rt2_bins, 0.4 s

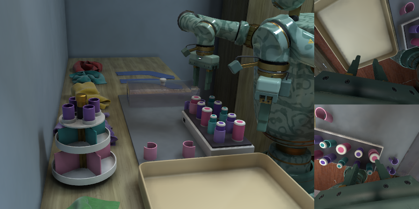R 420 -62 966, 1 1 -100, 42 -91 0, 49. L 464 413 1022, 1 0 -100, -63 -77 -1, 37. Base. Camera 908 1020 1331, -26 -90 -36, -96 26 4

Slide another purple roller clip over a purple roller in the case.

0 120 60 102 128 127 123 142 128 128 128 128 128 128 169 128 128 128
